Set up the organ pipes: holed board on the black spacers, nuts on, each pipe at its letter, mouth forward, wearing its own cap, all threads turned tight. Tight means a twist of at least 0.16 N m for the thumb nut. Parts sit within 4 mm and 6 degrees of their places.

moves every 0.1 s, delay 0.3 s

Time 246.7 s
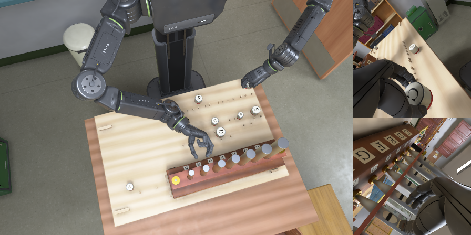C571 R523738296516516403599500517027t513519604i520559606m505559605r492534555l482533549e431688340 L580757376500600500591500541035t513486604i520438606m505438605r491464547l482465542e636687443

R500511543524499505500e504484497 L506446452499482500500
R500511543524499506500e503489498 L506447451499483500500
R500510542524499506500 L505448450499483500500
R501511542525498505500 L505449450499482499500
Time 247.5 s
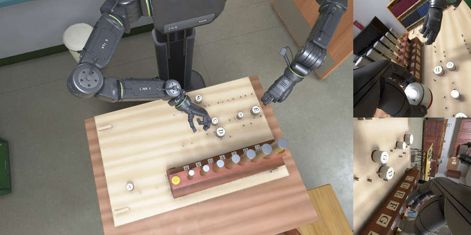C571 R524749325514567427598503521027t513519604i520559606m505559605r492534555l483533550e432679340 L585721343500600501568500574035t513485604i520438606m505438605r491464547l482465542e635678426

R501511542524499505500 L499453446499482500500
R501511542524499505500 L497455444499482499500
R502512542525498505500 L495459443499482499500
R502513541525498505500 L493466445499484499500t501477494
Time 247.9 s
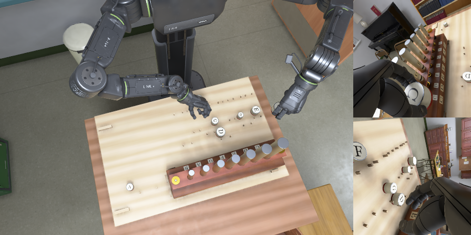C571 R524753340511585449597502524027t513519604i520559606m505559605r492534555l483533550e436675339 L587705325499600501551500586035t513485604i520438606m505438605r491464547l482465542e630671412

R502514539524498505500 L493480455499487499500e466484463
R501514536522499505500 L494492468499490499500
R501514529518499504500 L496499483
R501512520513499503500
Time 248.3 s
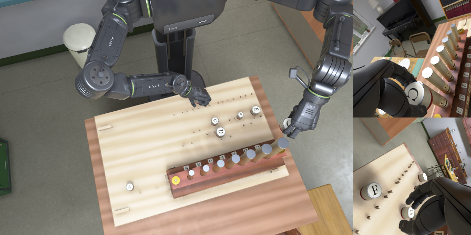C571 R524758354506597475596501526027t513519604i520559606m505559605r492534555l483533550e442673337 L586690306499600501533500594035t513485604i520438606m505438605r491464547l482465542e619663396

R501508512508499502500
L500500501
R499501502
hold
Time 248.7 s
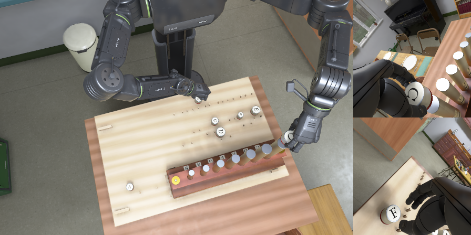C571 R525763365501600497596500528027t513519604i520559606m505559605r492534555l483533550e448673336 L584689297500600500525500597035t513485604i520438606m505438605r491464547l482465542e613660390

hold
R499504501t500499500i500501499m500501500 L499507501500500501500
R500507501t500494500i500507499m500506500 L500514501t502468489i499517495m500516494
R501510501t500490500i500510500m500510500 L501520501500500502500t502465488i498519495m500517494
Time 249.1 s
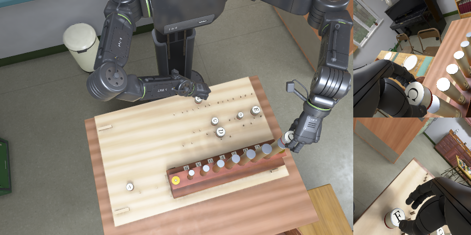C571 R525764366500600500596500528027t513519604i520559606m505559605r492534555l483533550e450673336 L585689297500600500525500597035t513485604i520438606m505438605r491464547l482465542e613660390

R501510500 L501521501t502464487i498520494m500519493
L500519501
R499505501 L499515501t504464486
R499510502500501499500 L498512501
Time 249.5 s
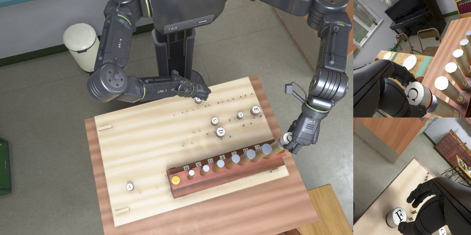C571 R525766366500600500596500528038t513515605i520565605m505565605r492534555l483533550e450675336 L585693297499600500525500597034t512485604i520438605m505438605r491464547l482465542e614663390

R499518501 L498510501500500500500
R499521501 L499510501
R500518501 L499511501
R500512501 L500513502
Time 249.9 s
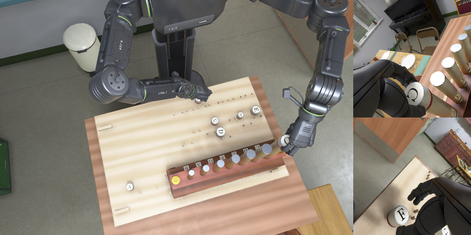C571 R525769366500600500596500528047t512510604i520569606m505569605r492534555l483533550e450678336 L585699297498600500525500597034t511485604i520438605m505438605r491464547l482465542e615666390

L500514501
L501515501t506464487
R500500500 L501516500
L501516501
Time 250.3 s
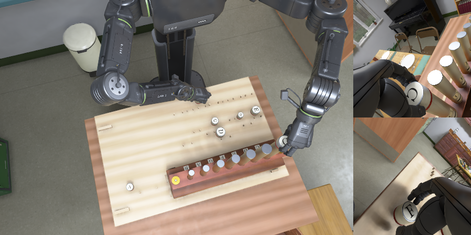C571 R525775366500600500596500528047t512509604i520569606m505569605r492534555l483533550e450684336 L584701297498600500525501597034t511485604i521438605m505438605r491464547l482465542e615667390

L501514501
L500511501
L500508501
hold
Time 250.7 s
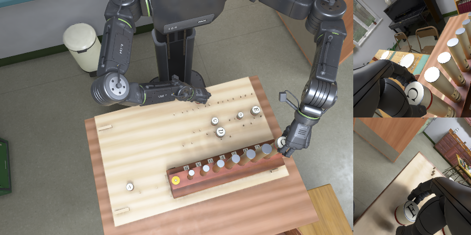C571 R525775366500600500596500528047t512509604i520569606m505569605r492534555l483533550e450685336 L585705297498600500525501597034t513485604i521438605m505439605r491464547l482465542e616669390

hold
Lm500517495
hold
hold
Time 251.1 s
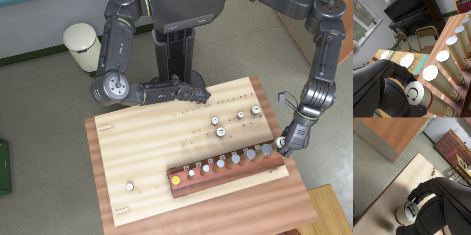C571 R525775366500600500596500528047t512509604i520569606m505569605r492534555l483533550e450685336 L585706297498600499525501597034t513485604i520439605m505439605r491464547l482465542e616669390

hold
R501500499
hold
R501500499
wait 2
Rt500506500i500495500m500495500 L502504501t502480496i498510498m499509498
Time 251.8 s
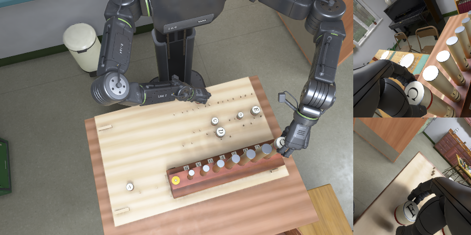C571 R525775366500600500596500528047t512509604i520569606m505569605r492534555l483533550e450685336 L585706297498600499525501597034t513485604i521439605m506439605r491464547l482465542e616669390

L503501501t500500499i500501500m500501500
Rt500506500i500495500m500495500 Lt500501500i500499500m500499500
Rt500504500i500494500m500495500 Lt500501500i500498500m501498500
Rt500504500i500494500m500495500 Lt500501500i500498500m500498500
Rt500504500i500494500m500495500 L499498502t500501500i500497500m500497500
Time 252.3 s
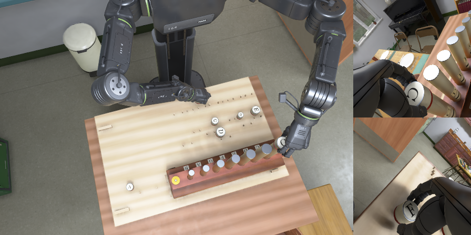C571 R525775366500600500596500528038t513514604i520565606m505565605r492534555l483533550e450685336 L585706297498600500525501597037t513488604i521438605m505439605r491464547l482465542e616669390

Rt500499500i500498499m500495500 Lt500507500i500492500m500492500r500502502l500501503
Rm500495500 Lt500505500i500494500m500493500r500501503
Rm500495500 Lt500503500r500502505l501502505
Rm500495500 Lt500499500i499499500r500501504l500501502
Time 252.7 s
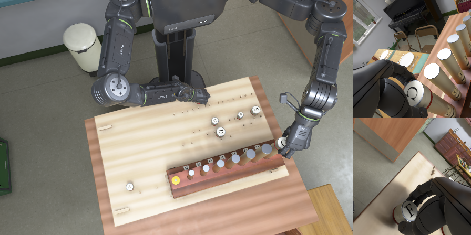C571 R526775366500600500596500528030t512517605i520560606m505559605r492534555l483533550e450685336 L586706297498600500524500597041t513489604i521435605m506435605r491464547l482465542e616669390

Rt500506499m500499499 Ll500500501
Rt501512498i499497500m500498499r500500498l500500499 Lr500500502l500500501
Rt501513498i499496500l500500498
Ri499494499m500496498r500500497 Lr500500502
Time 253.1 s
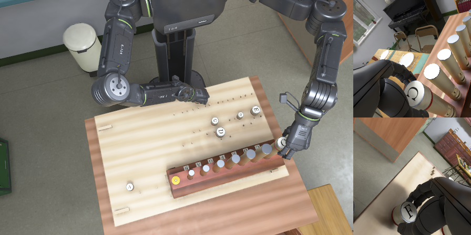C571 R526775366500600500596500528030t512515605i520559605m505555605r492534555l483533550e450685336 L586706297498600500525500597051t513493604i520429605m506429605r492466552l482467547e616669390

R498500502t501511498i499492498m500494498l500500498 L499499502r500500502l500500501
Rt501513497i499491498m500493497r500500498l500500498 Ll500500501e498497498
Rr500500498 Ll500500501
Rt501516497i499490498m499493498r500500498l501501498 Ll501500501
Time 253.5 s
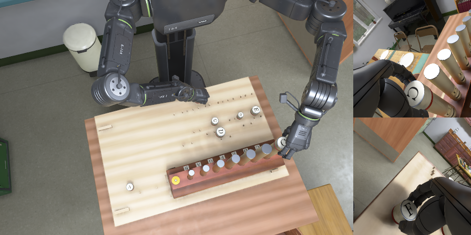C571 R526775366500600500596500528026t513519604i520560605m505555605r492534553l482533548e450685336 L586706297498600500525500597050t513492604i520429605m506429605r492466554l482467548e616669390

Rr500500498
hold
Rt501516496m500494498r500500498l500500498 Ll500500501
R500495502e504492499 L500495502
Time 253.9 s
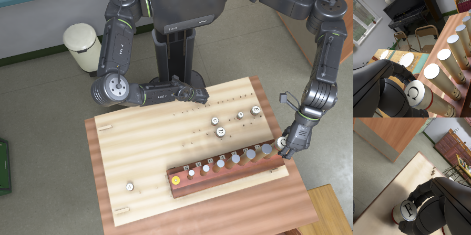C571 R525775366500600500596500528025t513518604i520559605m505554605r492534551l483534546e450685336 L586706297498600500524500597050t513492604i520429605m506429605r492466555l482467549e616668390

R500487502 L500486502
R501475497499502500500r499501499l500501499 L499476506500501500500
R503465489500507500500 L498468514500504500500
R506456478500512500500 L496473528500508500500
